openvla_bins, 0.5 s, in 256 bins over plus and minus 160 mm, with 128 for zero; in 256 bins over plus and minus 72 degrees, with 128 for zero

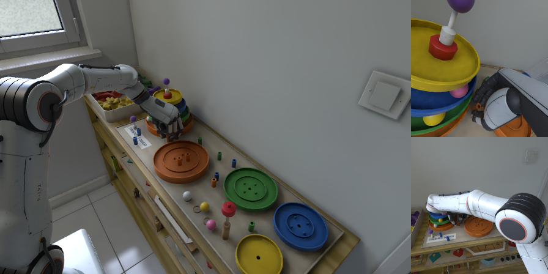R -160 -9 1026, -2 79 61, 100 5 -4, 18, tips 21 46 176, 34 86 178, 9 86 178, -14 57 94, -30 56 85. Base. Camera 663, 2 -79 -61

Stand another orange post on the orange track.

128 128 128 128 128 128 0 128 132 129 128 121 128 128 123 128 128 128 128 128 128 128 128 128 128
